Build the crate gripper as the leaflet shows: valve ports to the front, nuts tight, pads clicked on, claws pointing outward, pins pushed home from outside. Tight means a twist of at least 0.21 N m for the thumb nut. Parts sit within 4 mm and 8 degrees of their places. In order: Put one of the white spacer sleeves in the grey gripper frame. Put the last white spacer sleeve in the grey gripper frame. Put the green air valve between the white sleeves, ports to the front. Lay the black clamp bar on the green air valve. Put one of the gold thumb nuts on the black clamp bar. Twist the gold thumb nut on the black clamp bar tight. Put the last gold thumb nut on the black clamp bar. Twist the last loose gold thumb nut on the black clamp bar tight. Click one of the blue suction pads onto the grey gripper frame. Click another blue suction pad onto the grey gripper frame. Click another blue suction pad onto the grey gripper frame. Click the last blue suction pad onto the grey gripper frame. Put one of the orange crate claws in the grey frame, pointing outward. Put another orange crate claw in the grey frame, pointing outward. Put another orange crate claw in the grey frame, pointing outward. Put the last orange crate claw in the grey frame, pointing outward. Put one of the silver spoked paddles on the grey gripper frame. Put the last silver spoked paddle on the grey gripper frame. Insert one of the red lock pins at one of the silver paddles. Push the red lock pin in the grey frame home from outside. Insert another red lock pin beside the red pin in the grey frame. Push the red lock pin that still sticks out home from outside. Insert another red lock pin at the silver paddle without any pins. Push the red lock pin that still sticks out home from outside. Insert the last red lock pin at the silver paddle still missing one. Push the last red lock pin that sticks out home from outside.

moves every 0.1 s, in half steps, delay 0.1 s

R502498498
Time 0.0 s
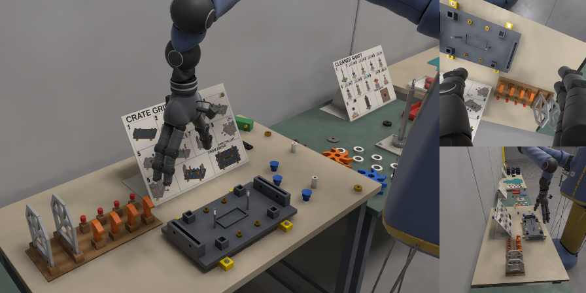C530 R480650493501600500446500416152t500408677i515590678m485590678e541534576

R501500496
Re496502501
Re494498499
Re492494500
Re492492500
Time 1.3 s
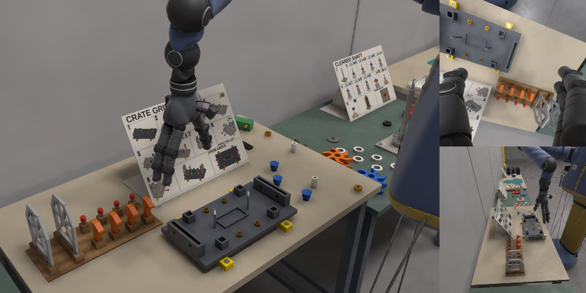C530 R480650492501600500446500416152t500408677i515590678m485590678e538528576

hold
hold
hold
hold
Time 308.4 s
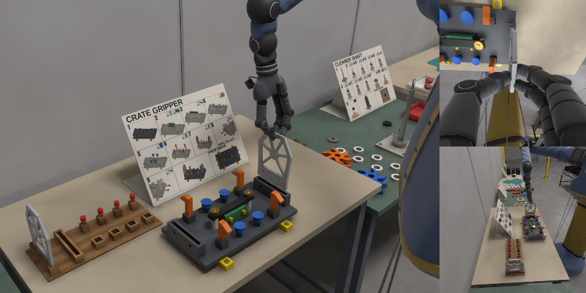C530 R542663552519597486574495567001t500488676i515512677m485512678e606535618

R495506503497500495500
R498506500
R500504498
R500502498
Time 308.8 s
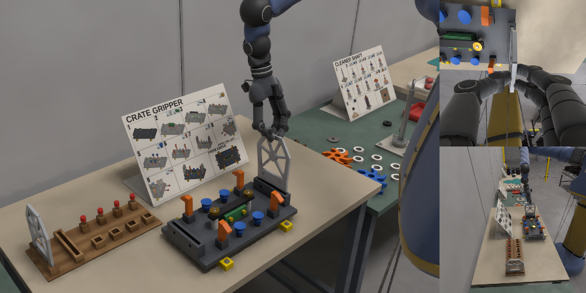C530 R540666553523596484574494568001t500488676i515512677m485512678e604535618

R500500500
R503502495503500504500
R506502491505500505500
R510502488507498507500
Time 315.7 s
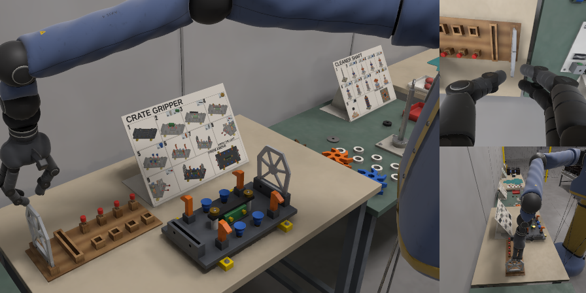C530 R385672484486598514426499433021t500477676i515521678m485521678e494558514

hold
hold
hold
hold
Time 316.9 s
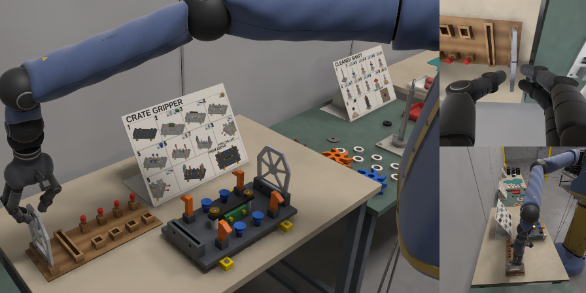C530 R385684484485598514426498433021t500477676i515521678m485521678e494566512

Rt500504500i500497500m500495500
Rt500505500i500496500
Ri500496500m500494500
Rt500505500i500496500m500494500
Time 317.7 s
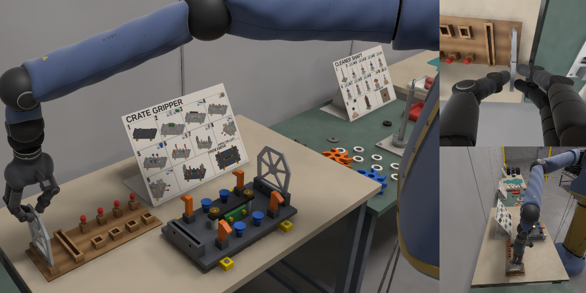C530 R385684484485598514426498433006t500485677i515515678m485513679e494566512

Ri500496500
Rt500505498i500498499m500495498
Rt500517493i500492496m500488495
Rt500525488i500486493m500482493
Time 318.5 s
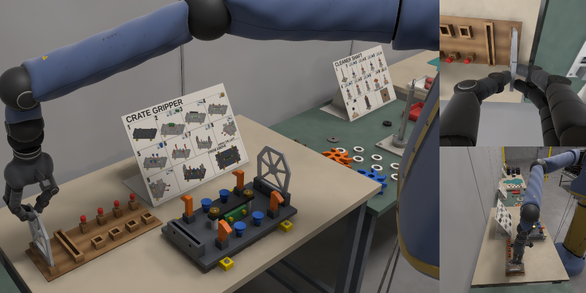C530 R385683484485598514426498433001t500488676i515512677m485511678e494566512

R502464498
R504462497
R504468497
R504480497
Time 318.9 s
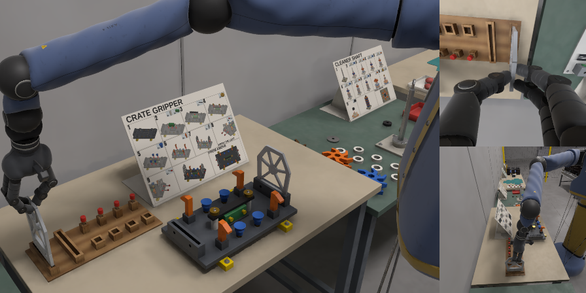C530 R385677484484598514426498433001t500488676i515512677m485511678e494562514

hold
hold
hold
R505468497
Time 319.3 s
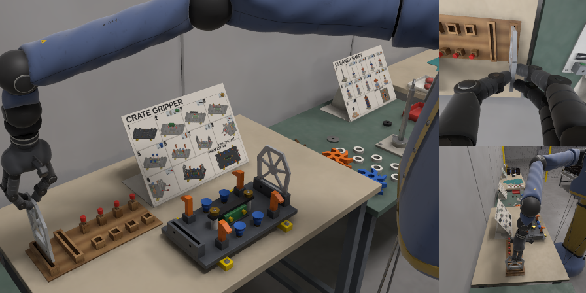C530 R385675484485598514426498433001t500488676i515512677m485511678e494561514

R514440497e504462507
R539420502e510428531
R570422504e523424561
R594436509500500500500e533428581
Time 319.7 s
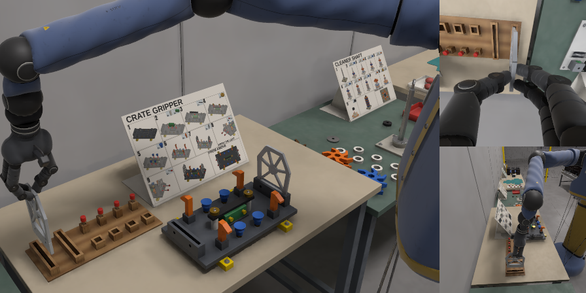C530 R388666484484598514426498433001t500488676i515512677m485511678e496552519

R612466510e537440580
R621478512500498498500e542450583
R623484512e541466579
R620486510e542476575
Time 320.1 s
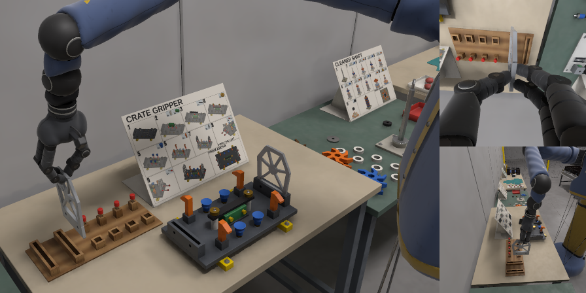C530 R410656487483597515426497432001t500488676i515512677m485511678e505536538

R620484510500500498500e540454555
R623482512e543448552
R624480509e544462556
R624484509e542480557
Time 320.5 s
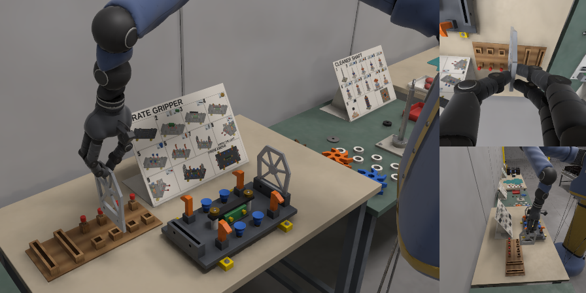C530 R435653490482597515427496432001t500488676i515512677m485511678e515526553

R621484512500498498500e544484556
R621488512e543488552
R619494510e538494545
R606520507502500498500e524512538
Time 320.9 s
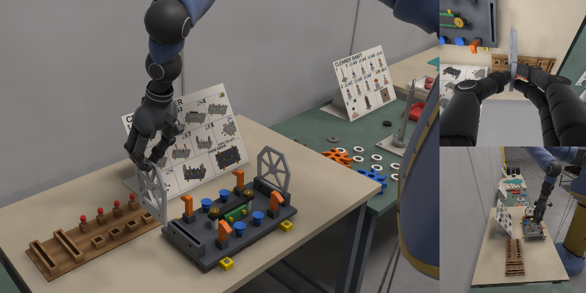C530 R461651492481597514427496431001t500488676i515512677m485511678e525521565

R585548505e510534529
R551562502e497544517
R522554500e494540511
R505532497e495526505
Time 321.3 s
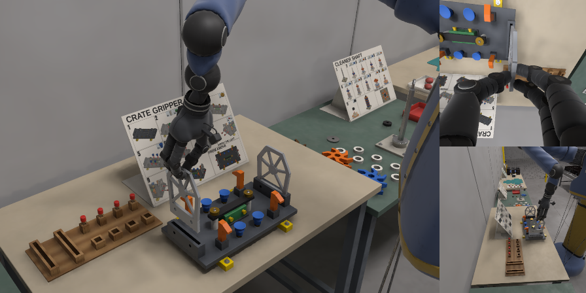C530 R479659494481597514428496431001t500488676i515512677m485511678e528525570

hold
R504494497
hold
hold
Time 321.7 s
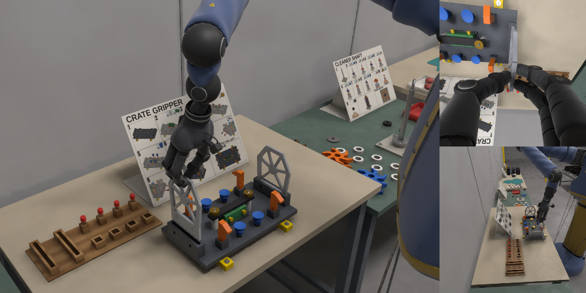C530 R480663494482597515427497431001t500488676i515512677m485511678e527528570

hold
R499498496
Rt500524488i500481491
R499496496
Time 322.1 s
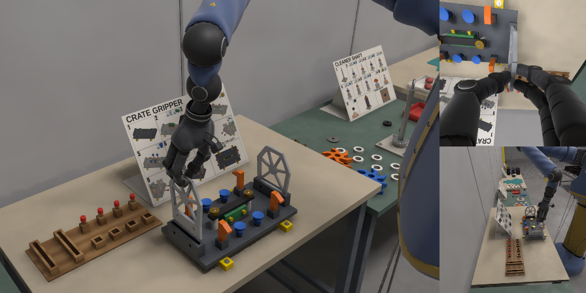C530 R480663494482597515427497431001t500488676i515512677m485511678e527528570

hold
hold
hold
R505498495501500504500
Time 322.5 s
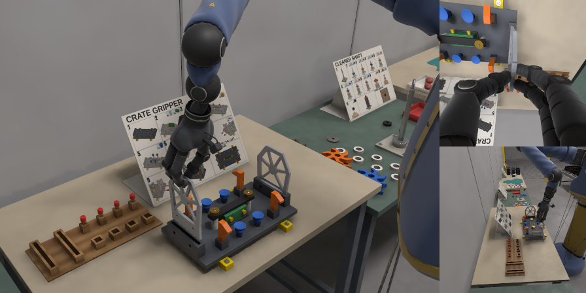C530 R479663494482597515427497431001t500488676i515512677m485511678e526528570

R507500493501500506500
R509502492503500505500
R509502492503498505500
R509504492503498505500
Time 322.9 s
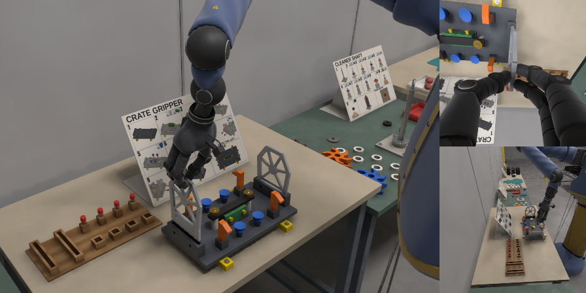C530 R480664493479596516428495431001t500488676i515512677m485511678e526529569

R505506495503500504500
R505506495
R503506495
R503502495
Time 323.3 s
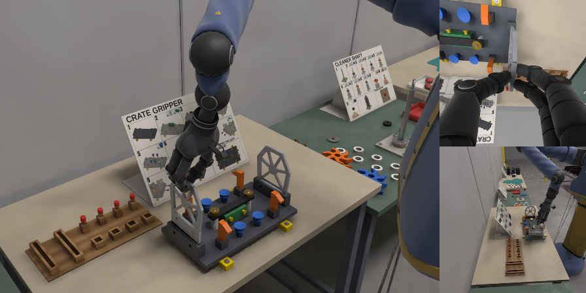C530 R481666493477596517428495431001t500488676i515512677m485511678e524530568

R504500497498500500500
R500500500498500498500
R497500505495500495500
R493500506495500495500
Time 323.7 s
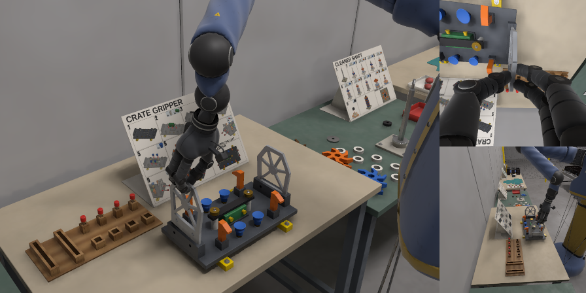C530 R481667493478596516428495431001t500488676i515512677m485511678e525531569

R493502506495500495500
hold
hold
hold
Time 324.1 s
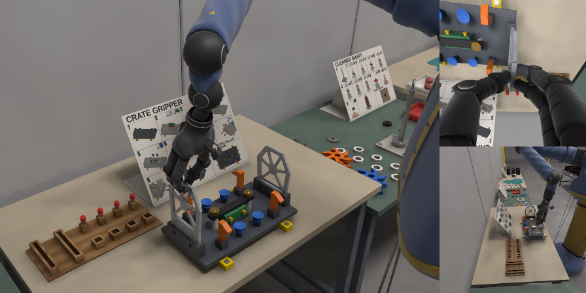C530 R480668494481597513428495431001t500488676i515512677m485511678e527533572

hold
hold
R504496497
hold
hold
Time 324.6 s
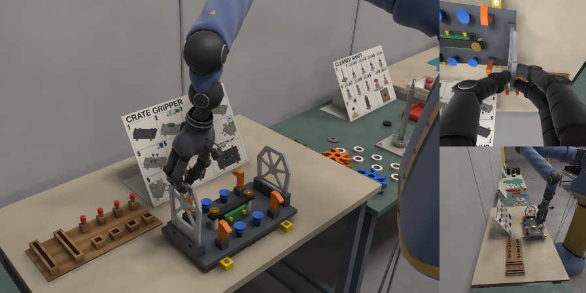C530 R480668494481597513428495431001t500488676i515512677m485511678e527533572

hold
R502512498
R502530498e494526501
R502538498e495526503
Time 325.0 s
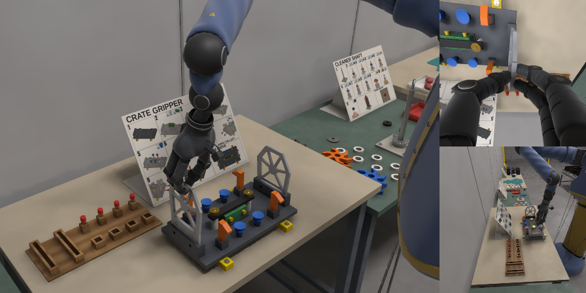C530 R480670494481597513428495431001t500488676i515512677m485511678e527534572

R500532498
R502518498
hold
hold
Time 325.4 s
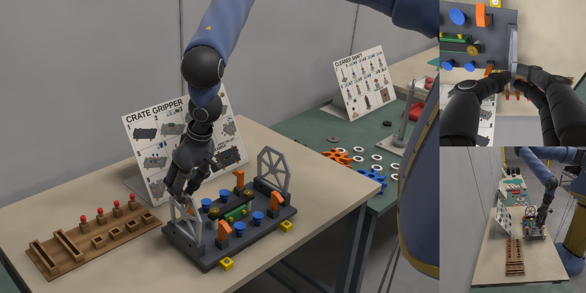C530 R480676494481597513428495431001t500488676i515512677m485511678e525538571

R504498497t500518492i500485494m500484493
Rt500506498i500495498m500494498
Rt500499500i500501500m500501500
Rt500498500i500502500m500502500
Rt500497500i500503500m500503500
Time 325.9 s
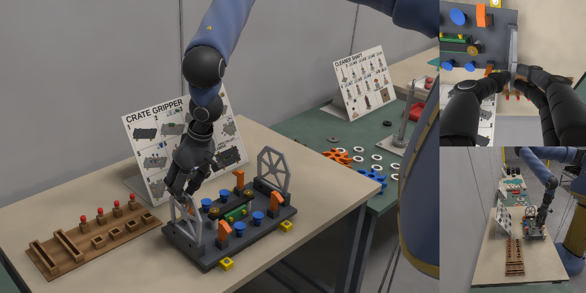C530 R480676494481597513428495431005t500486677i515513678m485513679e525538572

Rt500496500i500504500m500504500
Rt500493500i500507500m500508500
Ri500505500m500506500
hold
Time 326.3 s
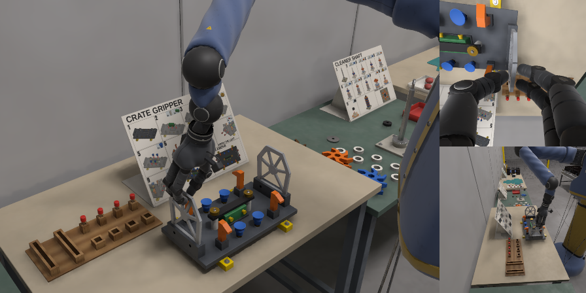C530 R480677494481597513428495431015t500480677i515519678m485518679e525538571

Rt500499500
hold
hold
R502472498
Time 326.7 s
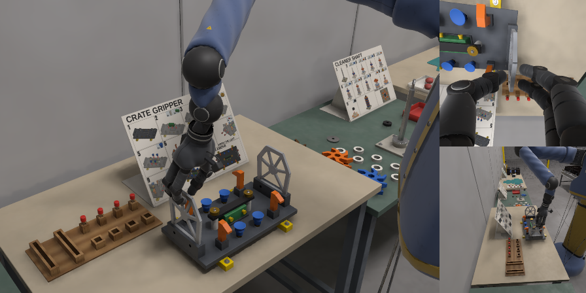C530 R480677494481597513428495431020t500478677i515520678m485520679e525538571

R498448498
R480436502501494506500
R457444511503486514500e524466516
R426480519502478522500e524498526
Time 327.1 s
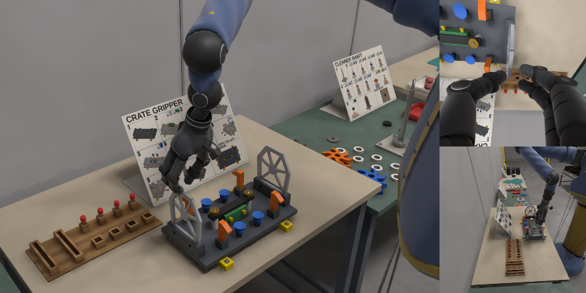C530 R477667495477597512430493429020t500478677i515520678m485520679e528533573

R400520529504470530500e524536538
R388544533503466532500e531568553
R386546533499466535500e543576563
R389544535497466535500e552580567
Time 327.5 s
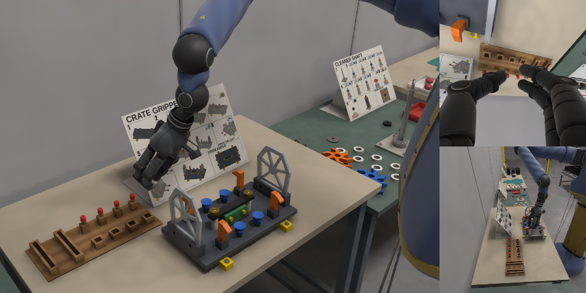C530 R455671501457590507450482415020t500478677i515520678m485521679e532537579

R391544535495466538500e556588566
R390544533494466538500e557592560
R389546535491466537500e546592546
R387548537489464535500e533590532
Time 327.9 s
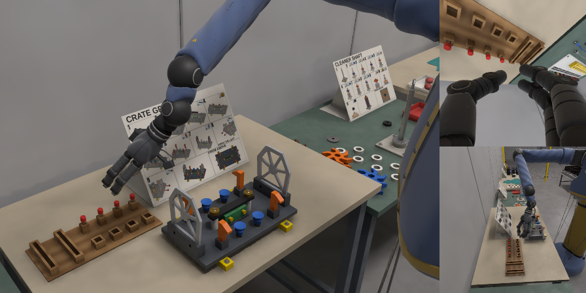C530 R430681508437577492477471407020t500478677i515520678m485521679e540553589

R391552537487466535500
R410572531488472529500e501606496
R433586522488478523500e490606482
R461582510493486516500e499608484
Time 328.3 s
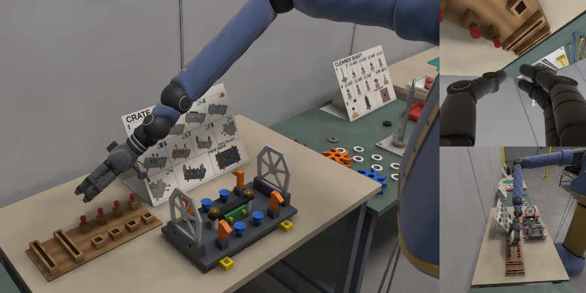C530 R408694515427562471504462408020t500478677i515520678m485521679e543570592

R486566503496494509500e511596492
R500536500e507556494
hold
R503500495500500502500
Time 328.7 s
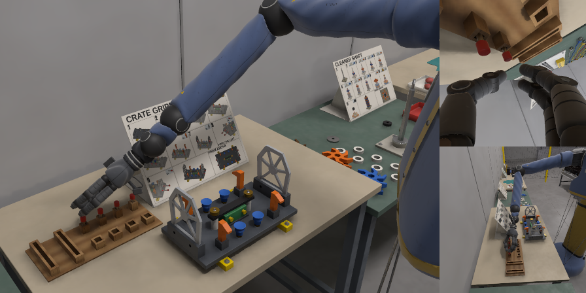C530 R405706517426558466510460409020t500478677i515520678m485521679e543586590

hold
R501500496
R502512498
R502528498
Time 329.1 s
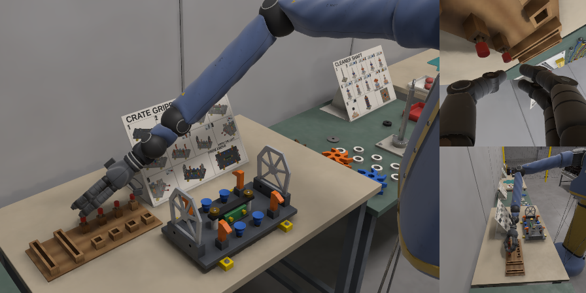C530 R405706517425557466510460409020t500478677i515520678m485521679e543587589

R502536498
R502534498
R502520498
hold
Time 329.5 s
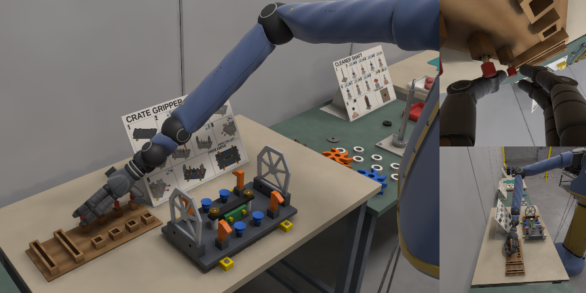C530 R405714517425557466510460409020t500478677i515520678m485521679e543592587

hold
R504496497500500498500
hold
hold
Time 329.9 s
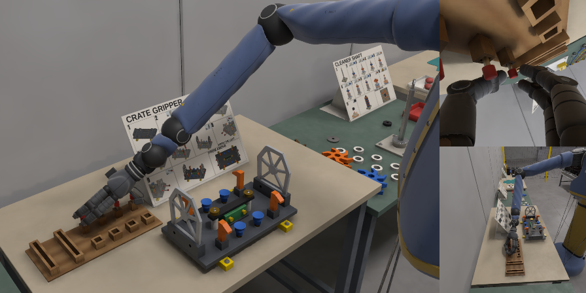C530 R405714517426558466510459409020t500478677i515520678m485521679e543593587

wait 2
Rt500508500i500492501
hold
Ri500493500
Ri500496499
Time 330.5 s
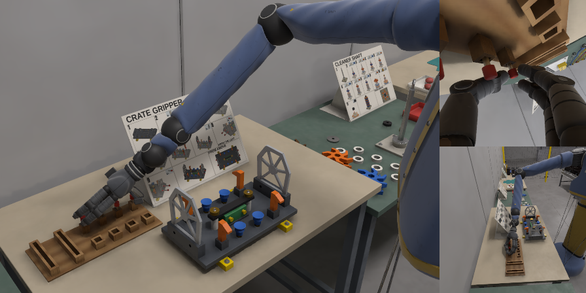C530 R405714517426558466510459409012t500483677i515516679m485521679e543593587

Rt500505499i500493498
Rt500506498i500491496
Rt500508497i500489495
Rt500508496i500487494
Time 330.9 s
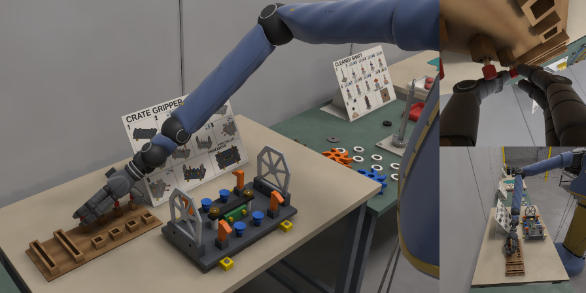C530 R405714517426558466510459409010t500485677i515515679m485521679e543593587

Rt500509496i500486494
Rt500509495i500484493
hold
hold
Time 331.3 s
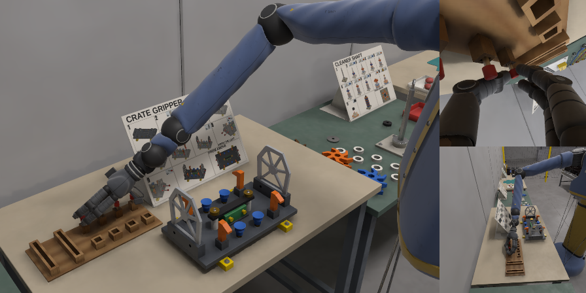C530 R405714517426558466510459409009t500486677i515514678m485521679e543593587

hold
hold
R500496500
hold
hold
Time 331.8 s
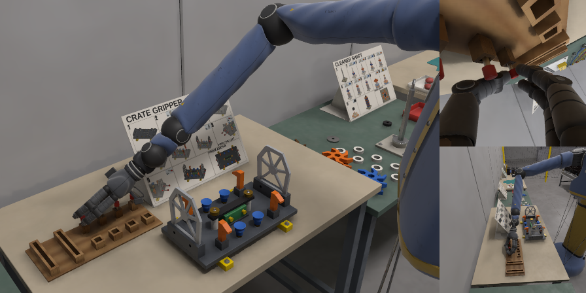C530 R405714517426558466510459409009t500485676i515514678m485521679e543593587

hold
R502476498e496488501
R502456498e502476508
R502446498e504470511
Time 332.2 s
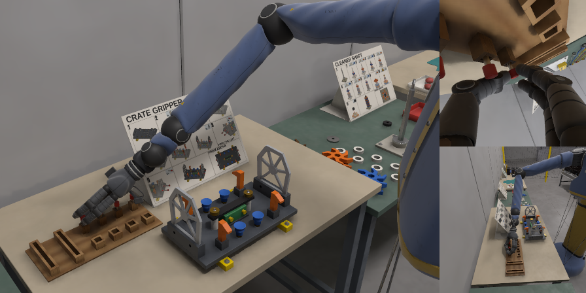C530 R405713517426558466510459409009t500485676i515514678m485521679e543592588

R503452495e504474509
R503470495e501486504
hold
hold
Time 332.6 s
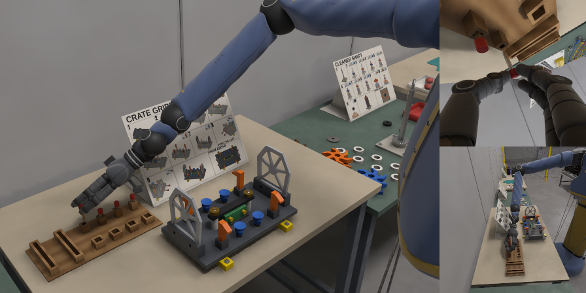C530 R405704517426558466510460409009t500486676i515514678m485521679e544585590

hold
R503470495
R510444490503498493500
R527432474510496480500e486424501
